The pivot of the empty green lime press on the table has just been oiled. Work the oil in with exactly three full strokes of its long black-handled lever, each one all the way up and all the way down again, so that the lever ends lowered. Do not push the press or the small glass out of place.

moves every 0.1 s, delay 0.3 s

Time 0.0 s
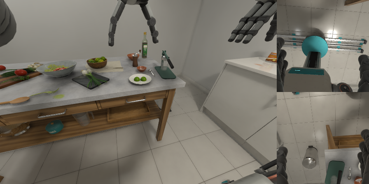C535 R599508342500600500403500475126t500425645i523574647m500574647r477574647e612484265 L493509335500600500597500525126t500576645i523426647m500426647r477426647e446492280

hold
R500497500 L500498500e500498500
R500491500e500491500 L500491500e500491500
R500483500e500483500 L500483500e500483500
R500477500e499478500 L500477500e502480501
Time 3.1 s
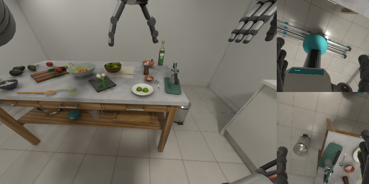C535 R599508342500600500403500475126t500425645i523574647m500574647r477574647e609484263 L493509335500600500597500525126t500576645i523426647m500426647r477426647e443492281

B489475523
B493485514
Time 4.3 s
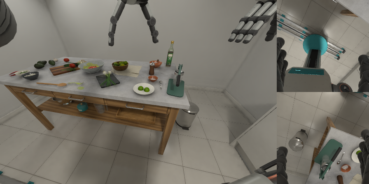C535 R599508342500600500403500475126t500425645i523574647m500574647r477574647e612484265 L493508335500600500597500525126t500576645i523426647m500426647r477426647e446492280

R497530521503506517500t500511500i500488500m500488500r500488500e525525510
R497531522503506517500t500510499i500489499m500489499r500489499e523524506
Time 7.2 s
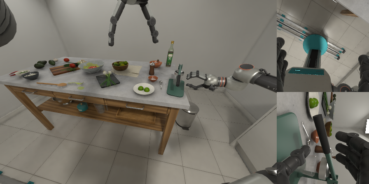C535 R581575386413520546478402500045t500468645i523530646m500530646r477530646e647553277 L493509335500600500597500525126t500576645i523426647m500426647r477426647e446492280

R478504512t500503500i500496500m500496500r500496500
R485502508t500504500i500496500m500496500r500496500
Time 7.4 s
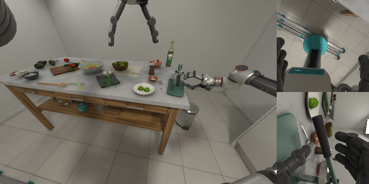C535 R577576389413520545478403501041t500470644i523529646m500529646r477529646e646560280 L493508335500600500597500525126t500576645i523426647m500426647r477426647e446492280

R492501504i500496500m500496500r500496500
R498500501t500501500i500499500m500499500r500499500
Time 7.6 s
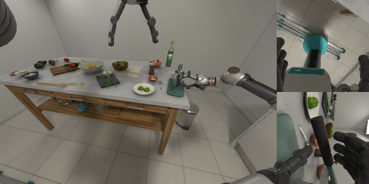C535 R571578392413520545478403501036t500473644i523526646m500526646r477526646e644568284 L493509335500600500597500525126t500576645i523426647m500426647r477426647e446492279

Rt500506498i500497499m500497499r500497499
Rt500501500i500499500m500499500r500499500
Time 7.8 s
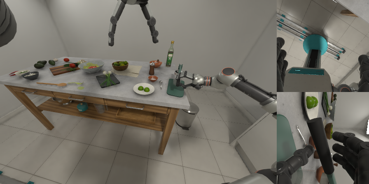C535 R567578394413520545478403501032t500475644i523524646m500524646r477524646e642571286 L493509335500600500597500525126t500576645i523426647m500426647r477426647e446492280

Rt500502500i500499500m500499500r500499500
R500498500499500501500t500507498i500496499m500496499r500496499
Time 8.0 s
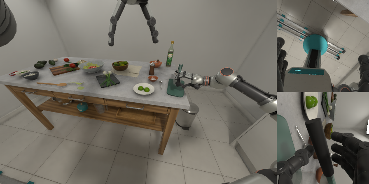C535 R566578395413520545478403500029t500476644i523523646m500523646r477523646e642572287 L493509335500600500597500525126t500576645i523426647m500426647r477426647e446492280

R499487498495498506500t500500501i500499500m500499500r500499500
R499475497490496511500t500502500i500499500m500499500r500499500
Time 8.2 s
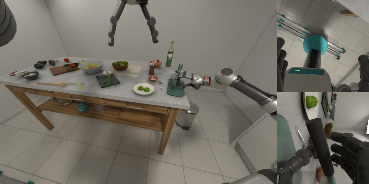C535 R567578395413520546478403500025t500479643i523521646m500521646r477521646e642572286 L493509335500600500597500525126t500576645i523426647m500426647r477426647e446492280

R499469497488496513500t500506499i500498500m500498500r500498500
R499468499487496514500t500509497i500496499m500496499r500496499
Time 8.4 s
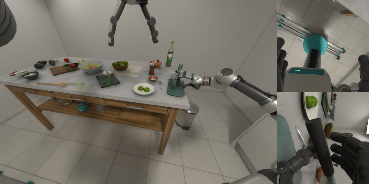C535 R567578395413520546478402501025t500479644i523521646m500521646r477521646e642572287 L493509335500600500597500525126t500576645i523426647m500426647r477426647e446492280

R500468501487496514500t500498501i500501501m500501501r500501501
R502468504488497514500
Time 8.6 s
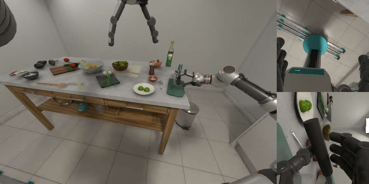C535 R566573394410516542486401508023t500479644i523520646m500520646r477520646e641572288 L493509335500600500597500525126t500576645i523426647m500426647r477426647e446492279

R502468506488497515500t500494502
R503469508488498515500t500496501
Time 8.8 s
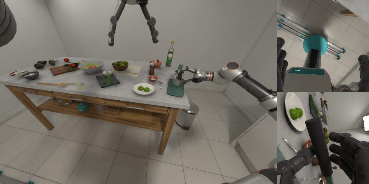C535 R566566394408510538496402517019t500482643i523518646m500518646r477518646e640573290 L493509335500600500597500525126t500576645i523426647m500426647r477426647e446492280

R504470510489499515500e488511516
R505470512489500515500e486515516
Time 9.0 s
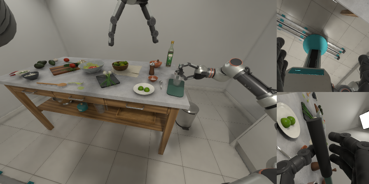C535 R566560394407506535503403525020t500481644i523518646m500518646r477519646e639574292 L493509335500600500597500525126t500576645i523426647m500426647r477426647e446492280

R506471515488500516500t500501500e485513517
R506472517489501516500t500503500e485510517
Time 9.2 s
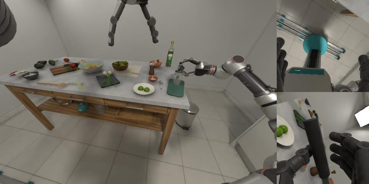C535 R567551396406497533516408536027t500476645i523520647m500520647r477520647e637575295 L493509335500600500597500525126t500576645i523426647m500426647r477426647e446492279

R507474520489502515500t500503499e487505515
R509475521489502515500t500504499
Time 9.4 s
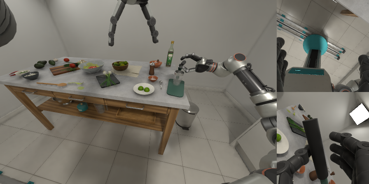C535 R568545398406489533526414544028t500475646i523520647m500520647r477520647e634579299 L493509335500600500597500525126t500576645i523426647m500426647r477426647e446492280

R509477523488503515500t500504499
R510479525488504515500t500504499
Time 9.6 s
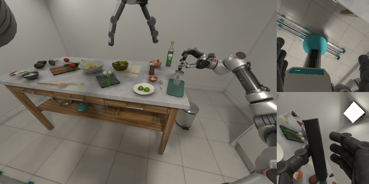C535 R569540401408483534533420550028t500474646i523520647m500520647r477520647e630581303 L493508335500600500597500525126t500576645i523426647m500426647r477426647e446492280

R511482527489505515500t500504499
R511484528489505515500
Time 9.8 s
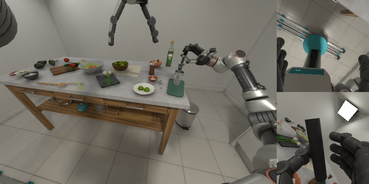C535 R571534406410476537542429556027t500475646i523520647m500520647r477520647e628581306 L493508335500600500597500525126t500576645i523426647m500426647r477426647e446492280

R512486530488506514500
R512488531488507514500
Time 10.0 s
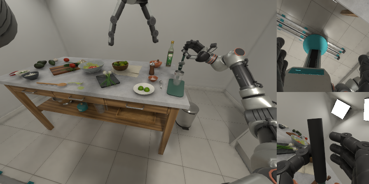C535 R574527412415468543553442562026t500477645i523520647m500520647r477520647e625579309 L493508335500600500597500525126t500576645i523426647m500426647r477426647e446492280

R513491531488508514500
R513494532487508513500
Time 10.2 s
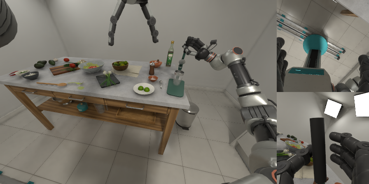C535 R576524419421463548561454565025t500478645i523520647m500520647r477520647e623579312 L493508335500600500597500525126t500576645i523426647m500426647r477426647e446492280

R513498533487508512500e495485508
R514501534487509511500
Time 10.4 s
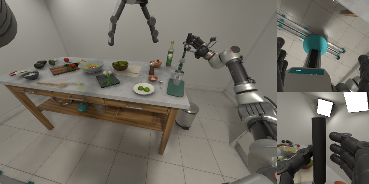C535 R579521426427460555568467565024t500479645i523520647m500520647r477520647e621577314 L493508335500600500597500525126t500576645i523426647m500426647r477426647e446492280

R514504534487510511500t500500499
R512506532488510510500t500499500
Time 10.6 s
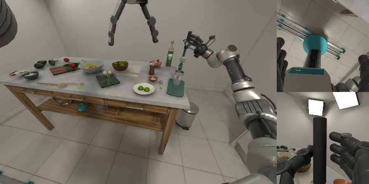C535 R582519433435458563574480564024t500479645i523520647m500520647r477520647e619575317 L493508335500600500597500525126t500576645i523426647m500426647r477426647e446492280

R508505520492507506500
hold
